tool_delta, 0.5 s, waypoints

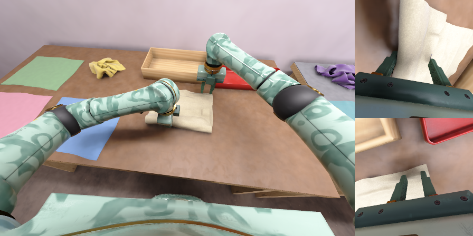R 141 446 441, 1 100 -1, 98 -1 -18, 31. L -34 451 295, 3 95 31, 12 -31 94, 70. Base. Camera 480, 0 84 54, 100 0 0

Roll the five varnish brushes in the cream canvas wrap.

R500500500500500500500 L502504471502499504506 B500500500
